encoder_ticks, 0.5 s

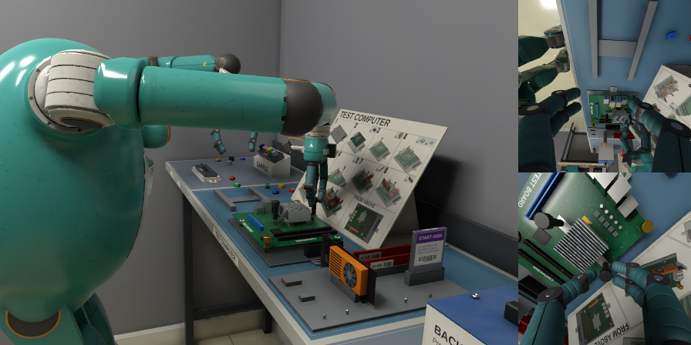R joints 90 38 -70 80 -94 90 -168, 524 -75 927, 0 0 -100, 67 74 0, 21, tips 0 -19 146, 12 18 146, -12 18 147. L joints 80 76 -58 117 -72 74 58, 407 166 1013, 0 -38 -93, 100 0 0, 68, tips 0 43 145, 12 -42 147, -12 -42 147. Torso joints 475. Base. Camera 45 -966 1223, 35 91 -23, 94 -35 2
3068,2478,1256,2955,977,3071,140,21,0,-19,146,12,18,146,-12,18,147,2958,2917,1386,3379,1230,2889,2704,68,0,43,145,12,-42,147,-12,-42,147,475,0,0,2048

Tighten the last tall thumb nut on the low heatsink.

3068,2477,1256,2955,977,3071,142,8,0,-14,145,12,10,146,-12,13,146,2958,2917,1386,3378,1230,2889,2704,68,0,43,145,12,-42,147,-12,-43,147,475,0,0,2048
